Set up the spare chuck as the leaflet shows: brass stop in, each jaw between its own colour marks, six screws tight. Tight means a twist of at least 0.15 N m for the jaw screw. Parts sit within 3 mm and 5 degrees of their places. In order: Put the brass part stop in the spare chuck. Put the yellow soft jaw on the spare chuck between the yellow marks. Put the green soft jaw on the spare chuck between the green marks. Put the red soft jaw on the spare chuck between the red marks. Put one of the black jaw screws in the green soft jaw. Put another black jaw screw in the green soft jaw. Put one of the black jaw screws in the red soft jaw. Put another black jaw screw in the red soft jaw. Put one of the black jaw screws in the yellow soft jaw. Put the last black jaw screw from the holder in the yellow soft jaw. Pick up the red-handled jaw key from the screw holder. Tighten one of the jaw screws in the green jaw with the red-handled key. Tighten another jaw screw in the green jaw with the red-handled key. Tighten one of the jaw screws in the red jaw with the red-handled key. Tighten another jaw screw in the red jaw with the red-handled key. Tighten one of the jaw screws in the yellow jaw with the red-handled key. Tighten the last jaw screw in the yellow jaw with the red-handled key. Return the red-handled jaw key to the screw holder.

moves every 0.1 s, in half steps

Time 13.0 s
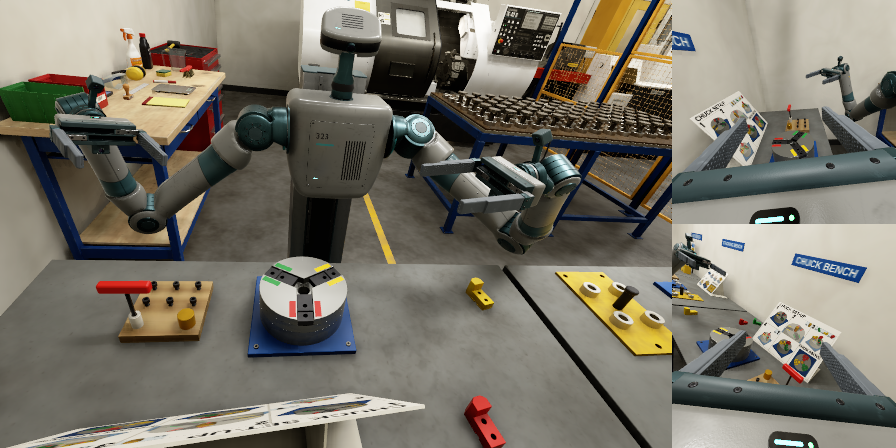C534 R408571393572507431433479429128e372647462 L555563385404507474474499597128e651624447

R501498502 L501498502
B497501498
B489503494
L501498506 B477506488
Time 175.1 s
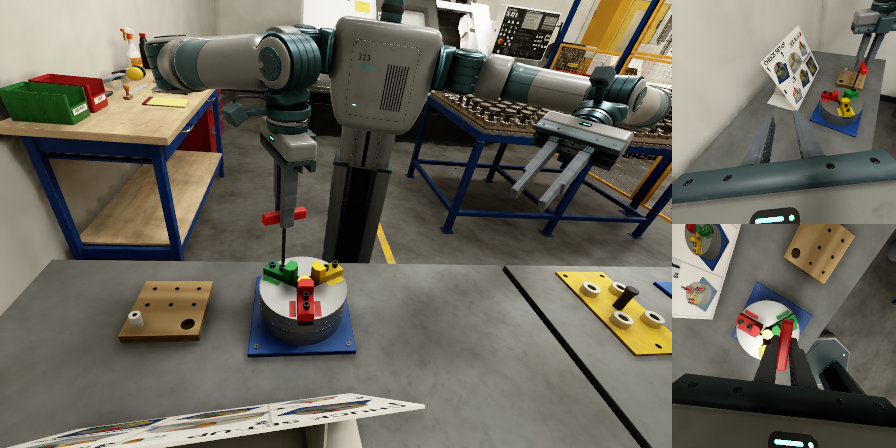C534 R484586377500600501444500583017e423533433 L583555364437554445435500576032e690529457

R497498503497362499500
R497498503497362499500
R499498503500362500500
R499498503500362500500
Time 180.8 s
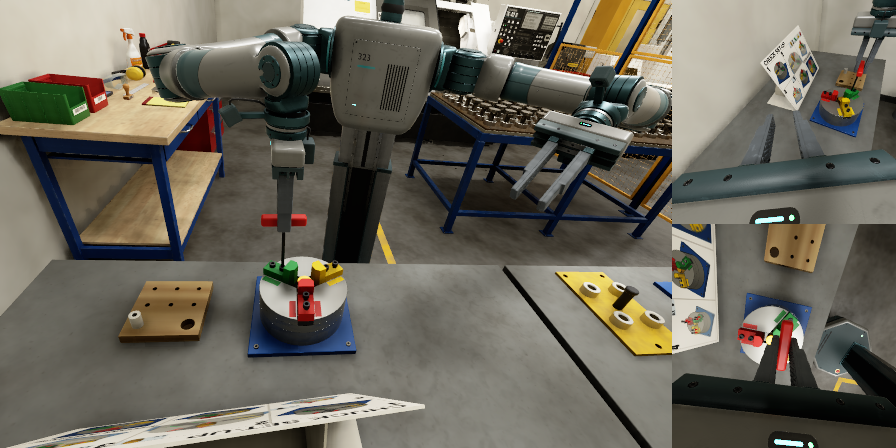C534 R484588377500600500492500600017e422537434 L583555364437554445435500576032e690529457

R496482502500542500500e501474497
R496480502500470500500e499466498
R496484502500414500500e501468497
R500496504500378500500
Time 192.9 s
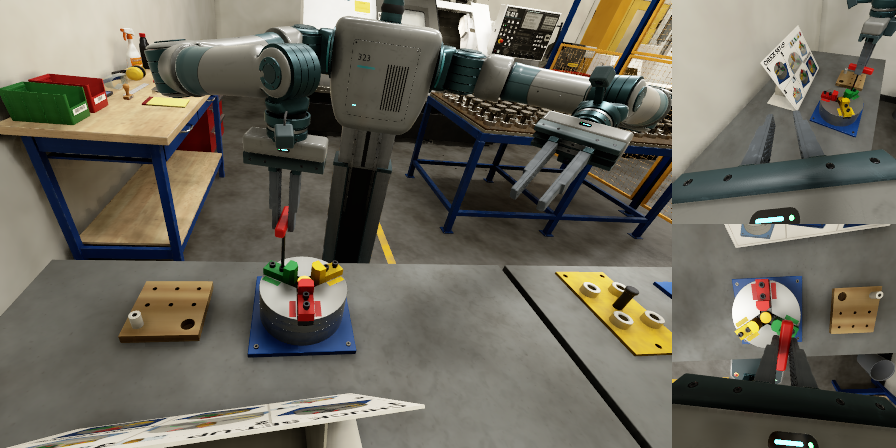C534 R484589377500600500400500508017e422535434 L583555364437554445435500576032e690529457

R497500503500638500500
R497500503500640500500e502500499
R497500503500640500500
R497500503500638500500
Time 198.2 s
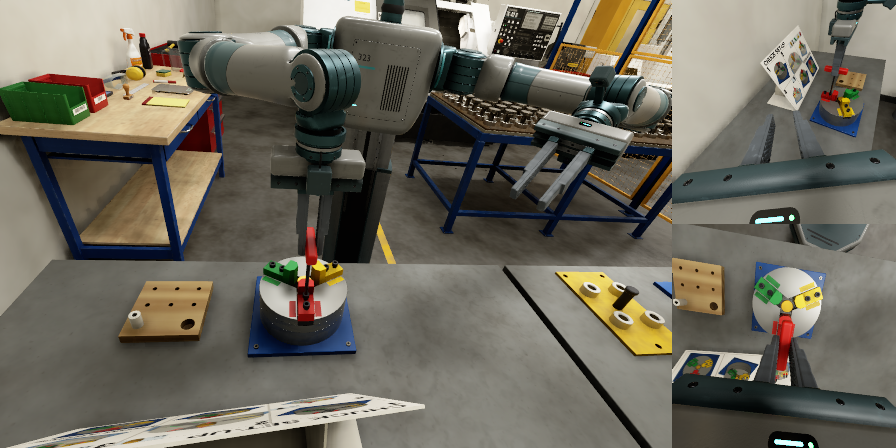C534 R498587359500600500599500511017e442529424 L583555364437554445435500576032e690529457

hold
hold
R499500503
R499500503502506499500
R500500504502544499500
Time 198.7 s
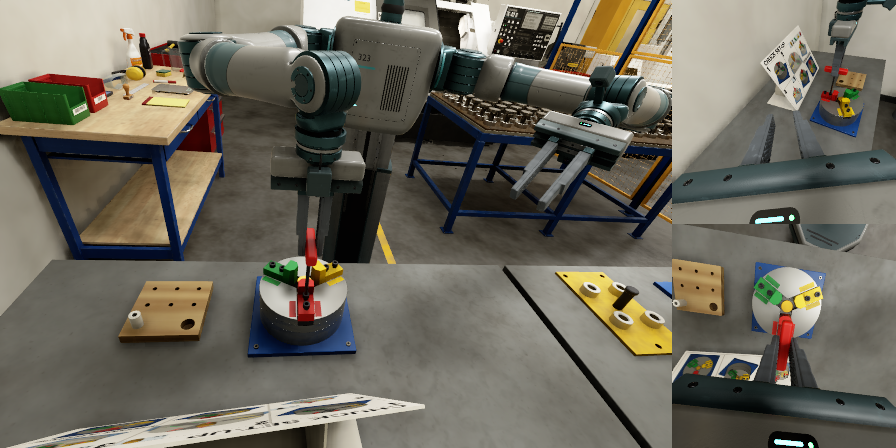C534 R498587359500600500600500509017e442529424 L583555364437554445435500576032e690529457

R500498504500586500500
R500498504500616500500
R500498504502626499500
R499498503502630499500
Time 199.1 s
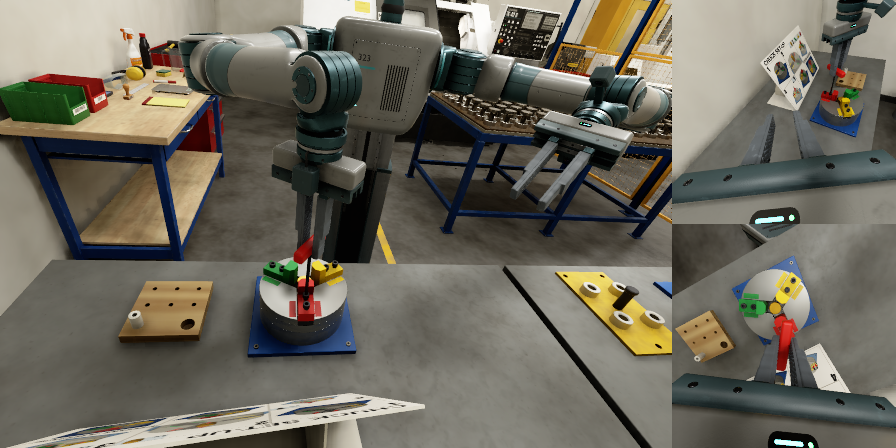C534 R498587359500600500584500446017e443529424 L583555364437554445435500576032e690529457

R499498503502632499500
R500498504500632500500
R498500505500632500500
R498500505500630500500
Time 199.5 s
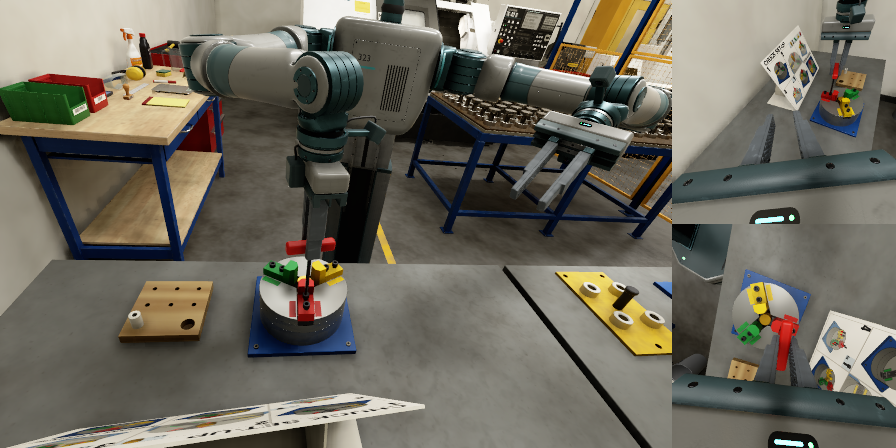C534 R498587359500600500521500402017e443529424 L583555364437554445435500576032e690529457

R497500503501630497500
R497500503502630499500
R499500503502632499500
R499500503502632499500
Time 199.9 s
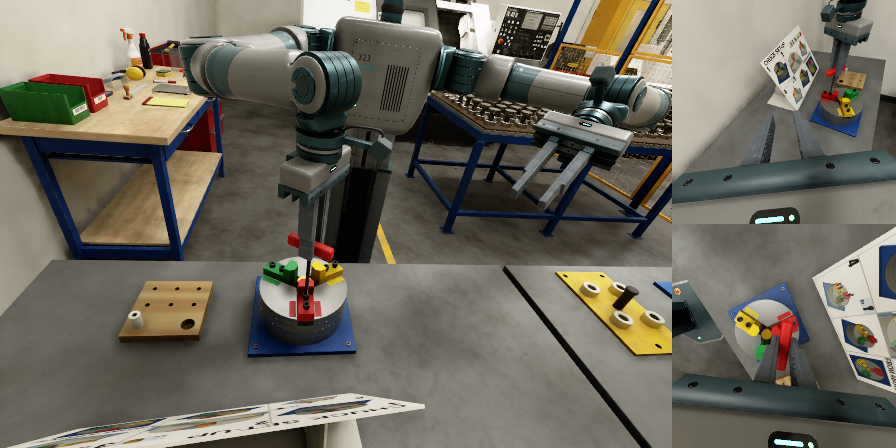C534 R498587359500600500446500416017e443530424 L583555364437554445435500576032e690529457

R500500504502632499500
R500500504500630500500
R500500504500630500500
R497500503502630499500
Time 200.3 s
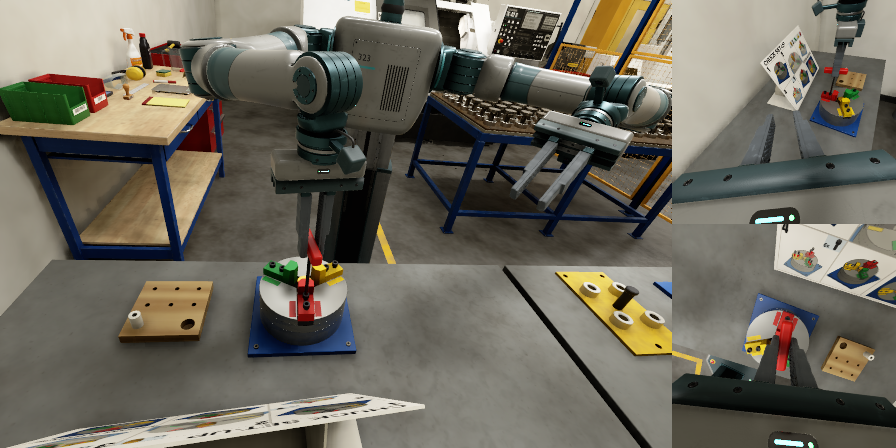C534 R498588359500600500402500478017e443531424 L583555364437554445435500576032e690529457

R497500503502632499500
R497500503502632499500
R498500505502632499500
R498498505502632499500
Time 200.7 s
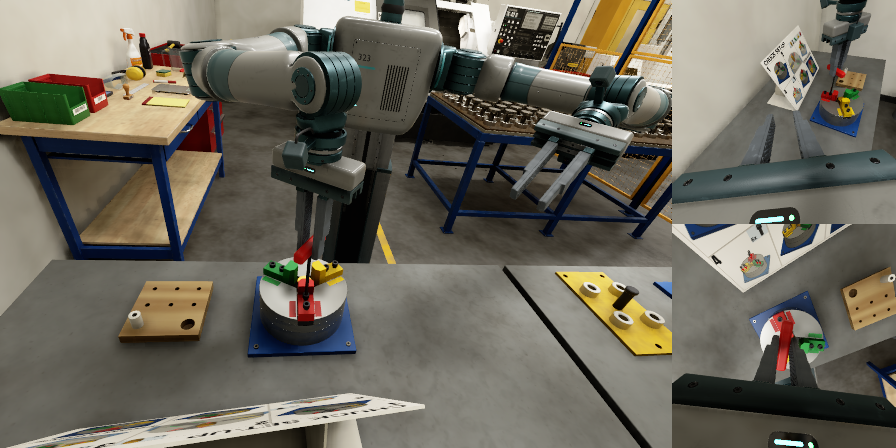C534 R498588359500600500416500554017e443532424 L583555364437554445435500576032e690529457

R498498505502632499500
R500500504502630499500
R500500504502630499500
R500500504502630499500
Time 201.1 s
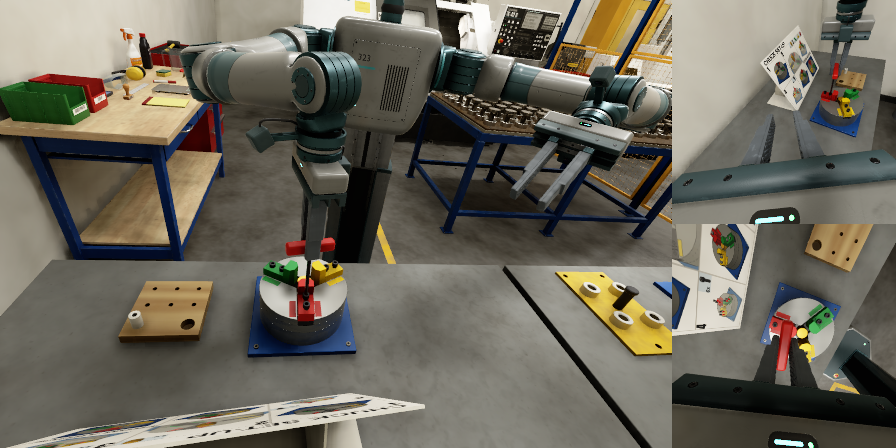C534 R498588359500600500478500598017e443533424 L583555364437554445435500576032e690529457

R500498504502624499500
R500490504502588499500
R499482503502540499500
R497480503501470497500
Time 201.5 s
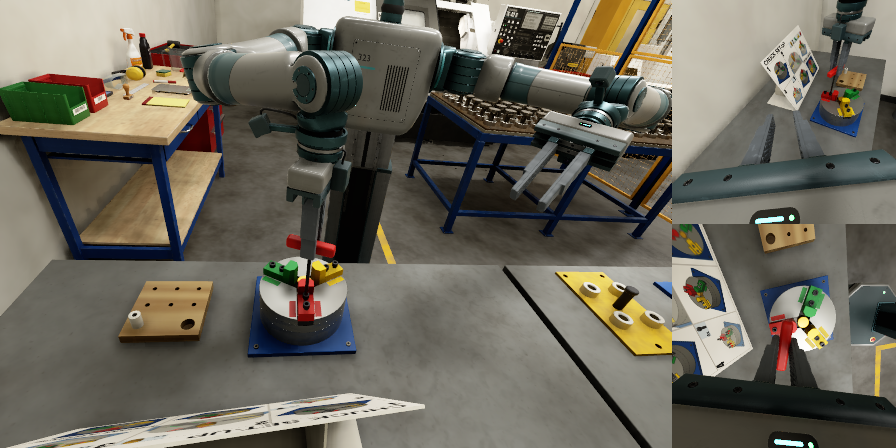C534 R498587359500600501524499597017e444533423 L582555364437554445435500576032e690529457

R497482503499414498500
R497494503499378498500
R496498502497366499500
R498498501500364500500
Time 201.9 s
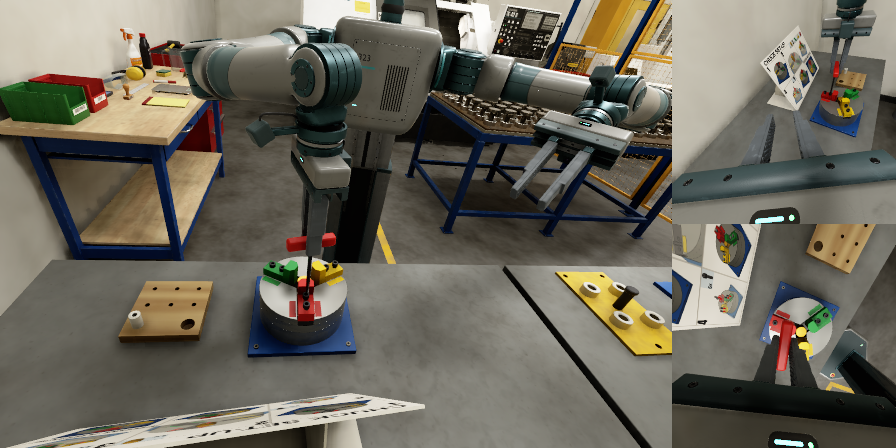C534 R498585359501600501456500590017e443532423 L583555364437554445435501576032e690529457

R498498501497362499500
R499498503497362499500
R497498503497362499500
R497498503499362498500
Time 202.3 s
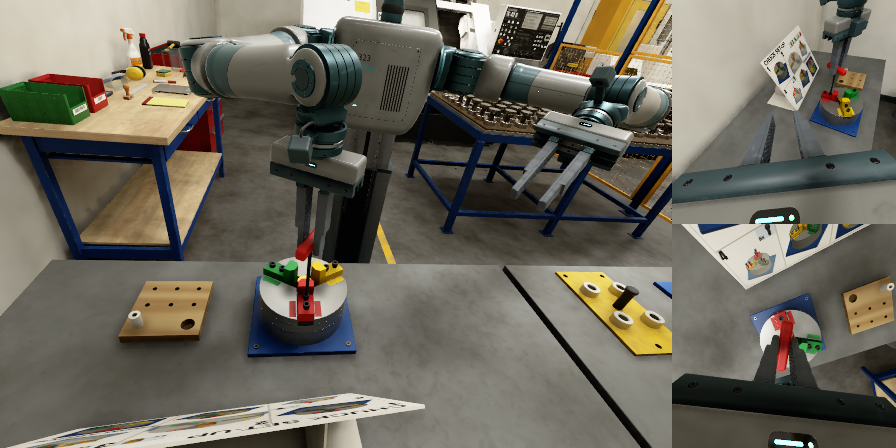C534 R498585359501600500404500529017e443530424 L583555364437554445435500576032e690529457

R499498503500362500500
R499498503500362500500
R499498503500362500500
R499498503499362498500
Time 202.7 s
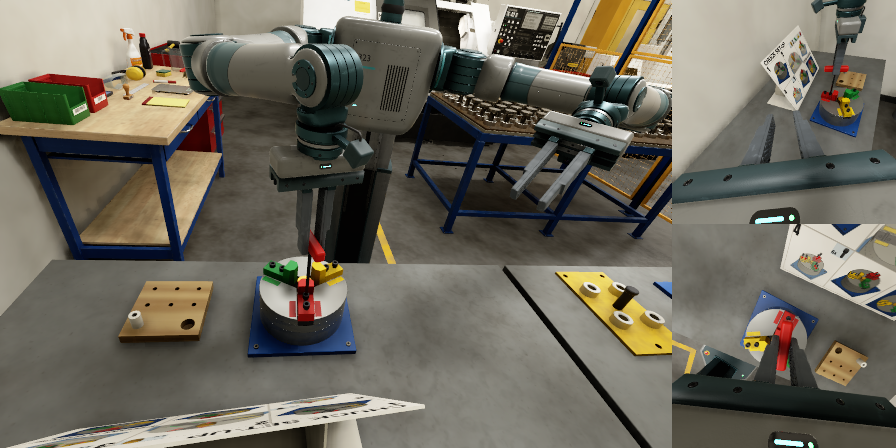C534 R498586358500600501414501449017e443529423 L583555364437554445435500576032e690529457

R500498504499362498500
R497498503499362498500
R497498503499362498500
R499498503499362498500
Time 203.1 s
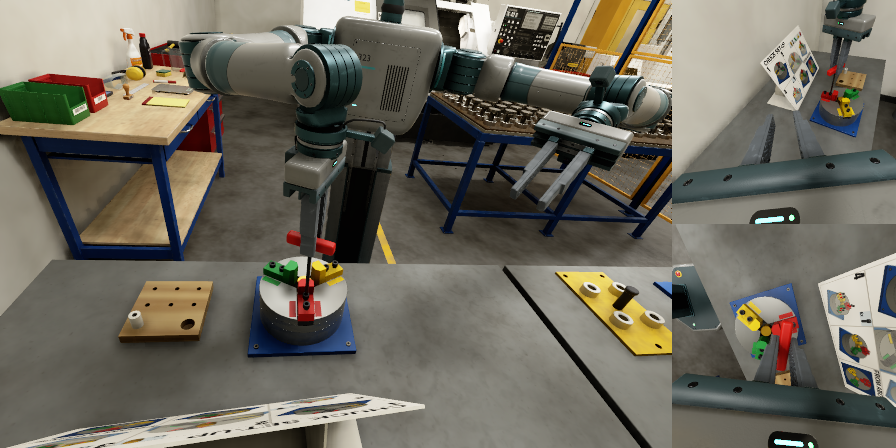C534 R498586359501600501479501402017e443529424 L583555364437554445435500576032e690529457

R500498504499362498500
R500496504497362499500
R497496503498362501500
R497498503498362501500
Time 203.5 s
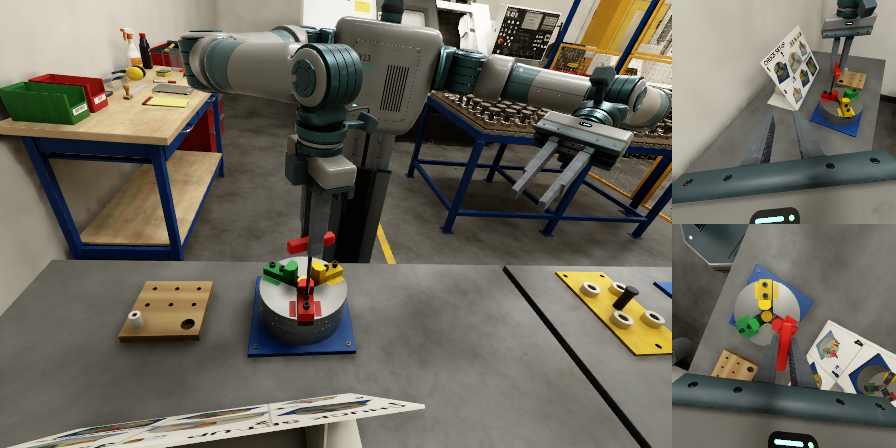C534 R498586359501600500548500412017e443528424 L583555364437554445435500576032e690529457

R497498503500362500500
R497498503500362500500
R497498503500362500500
R497498503500362500500
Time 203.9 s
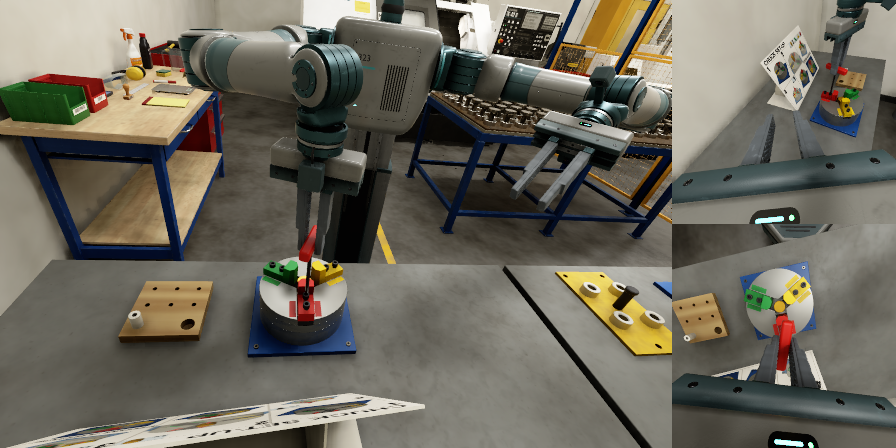C534 R498586359500600501599500486017e443527424 L583555364437554445435500576032e690529457

R497498503499370498500
R497498503499408498500
hold
R499498503500484500500
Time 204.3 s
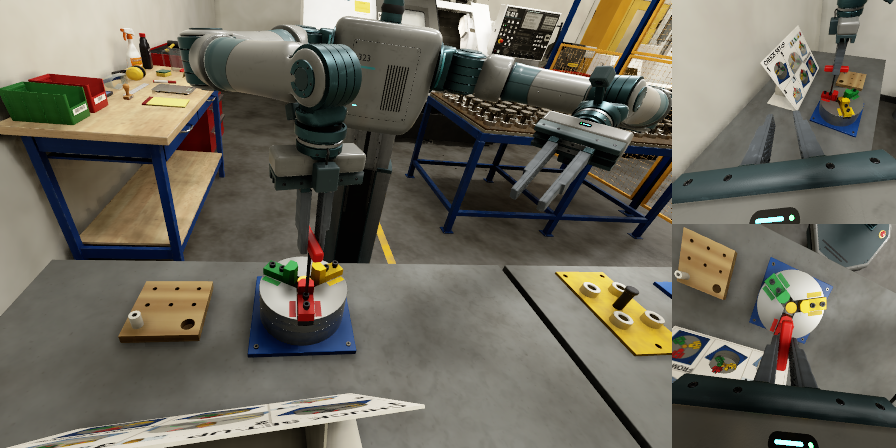C534 R498586359501600500593499536017e442527424 L583555364437554445435500576032e690529457

R499498503
hold
hold
R497500503
R497504503498500501500
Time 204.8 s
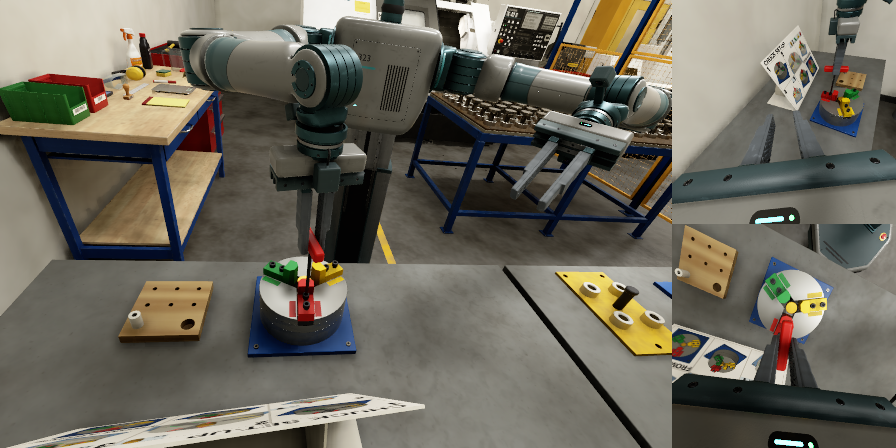C534 R498586359500600501593499537017e443527424 L583555364437554445435500576032e690529457

R497508503
R497510503498508501500
R497508503500546500500
R497504503500590500500
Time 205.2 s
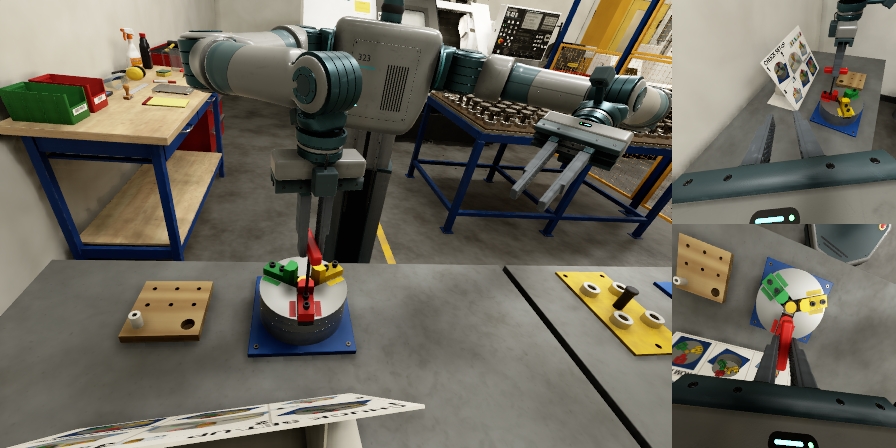C534 R498588359500600500597500523017e442528424 L583555364437554445435500576032e690529457

R497500503500622500500
R497500503500634500500
R497500503500638500500
R497500503502638499500
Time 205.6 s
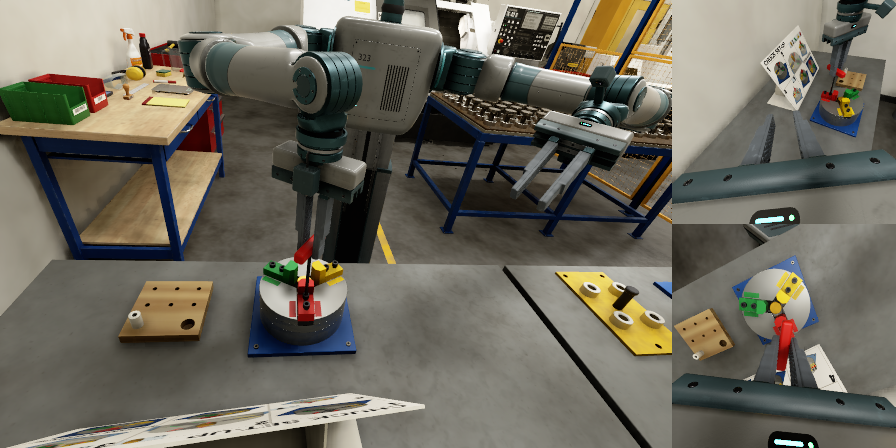C534 R498588359500600500585500447017e442529424 L583555364437554445435500576032e690529457

R497500503502638499500
R499500503502638499500
R499500503500638500500e508514498
R499500503500638500500
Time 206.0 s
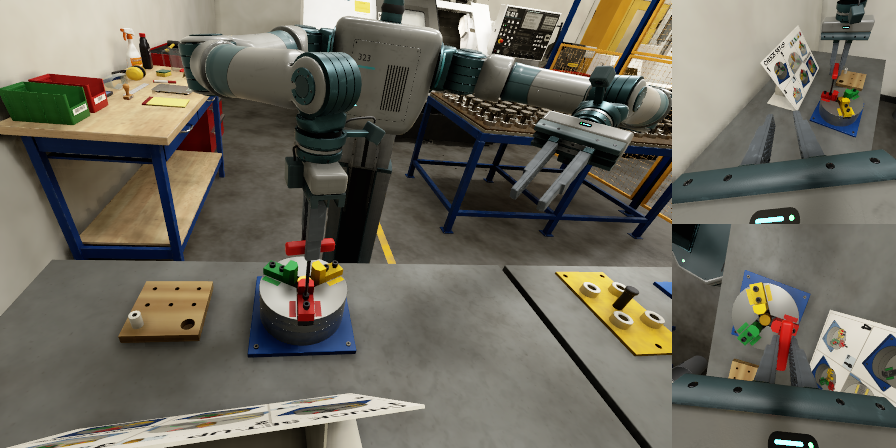C534 R498588359500600500519500402017e443529424 L583555364437554445435500576032e689529457

R500500504500638500500
R497500503500638500500
R497500503500638500500
R497500503500638500500
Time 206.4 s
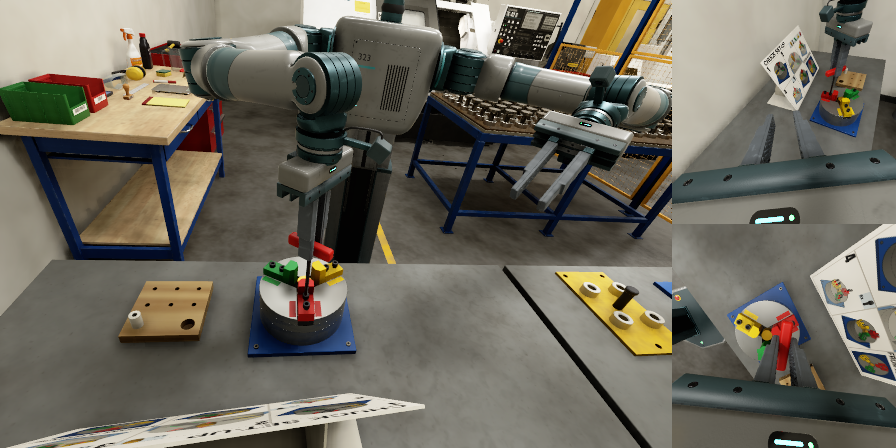C534 R498588359500600500449500414017e443531424 L583555364437554445435500576032e690529457

R497500503500638500500
R497500503500638500500
R497500503502638499500
R497500503502638499500
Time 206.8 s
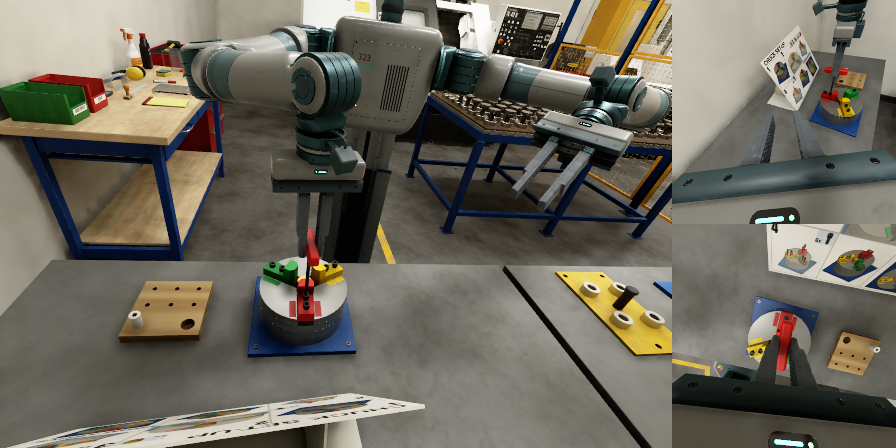C534 R498588359500600500402500479017e443532424 L583555364437554445435500576032e690529457

R499500503500638500500
R500500504500638500500
R500500504500638500500
R497500503500638500500
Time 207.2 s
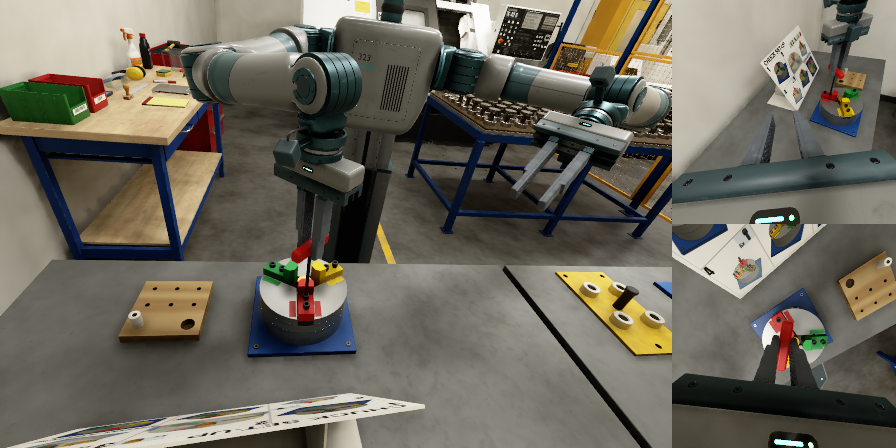C534 R498588359500600499418500557017e443533424 L583555364437554445435500576032e690529457

R497500503502640499500
R497500503502640499500
R497500503502638499500
R497498503500630500500
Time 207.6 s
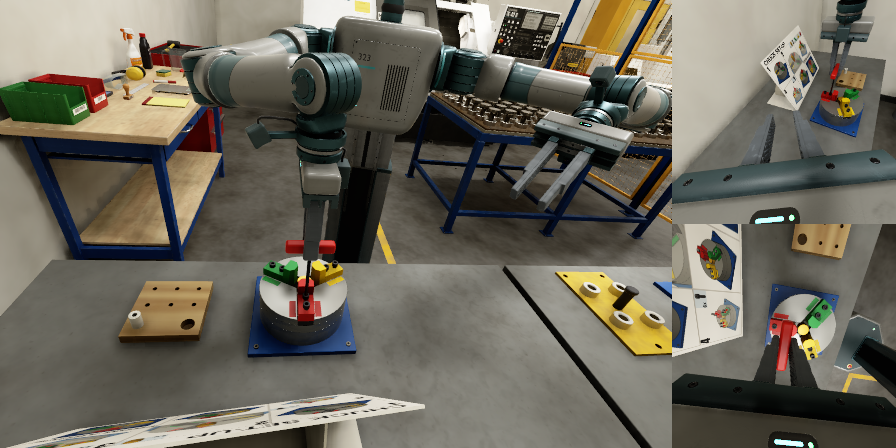C534 R498588359500600500487500599017e443535424 L583555364437554445435500576032e690529457

R497490503500592500500
R497482503500542500500
R499480503500470500500
R499484503500414500500
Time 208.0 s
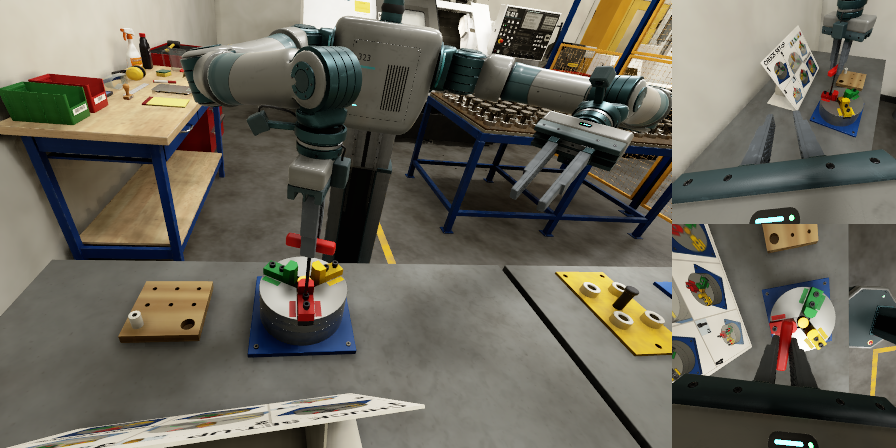C534 R498586359500600500514500599017e444534423 L583555364437554445435500576032e690529457

R499494503500378500500
R496496502500366500500
R496498502499364498500
R497498503499362498500
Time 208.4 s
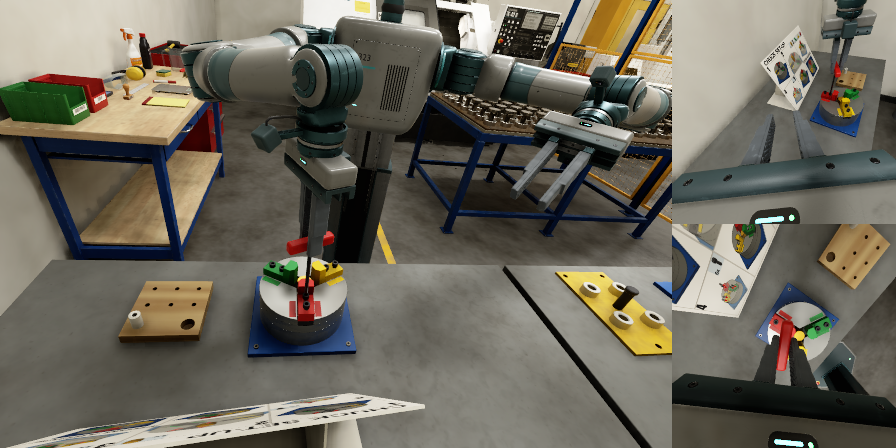C534 R498586359500600500448500585017e444532423 L583555364437554445435500576032e690529457

R499498503499362498500
R499498503498362501500
R499498503498362501500
R499498503498362501500
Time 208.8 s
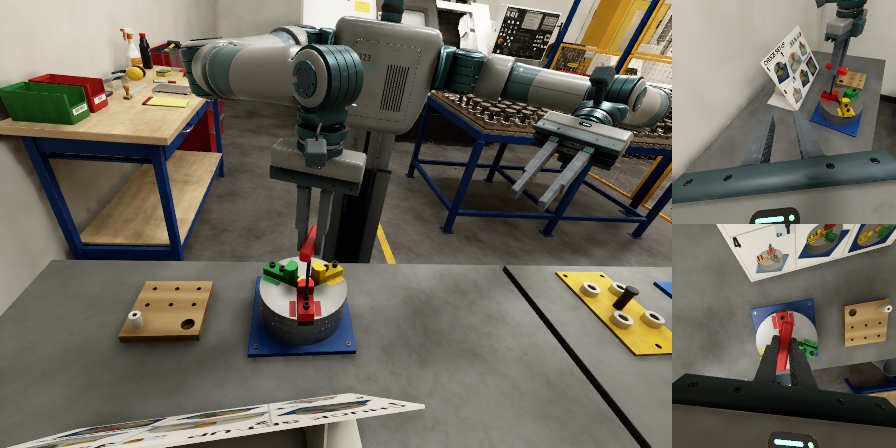C534 R498586359500600500400500510017e443531423 L583555364437554445435500576032e690529457

R499498503499362498500
R499498503499362498500
R499498503500362500500
R498498505500362500500
